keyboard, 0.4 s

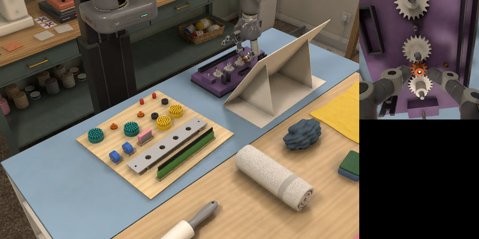R 247 885 1485, -2 100 5, -54 -5 84, 23, tips 0 -24 176, 30 118 163, 0 22 178, -30 116 164. Base. Camera 1808, -3 64 77, 100 4 0

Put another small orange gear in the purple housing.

> a6 r30 s4 z6 thumb 0 -3 0 index 0 2 -1 middle 0 3 0 ring 0 3 -3
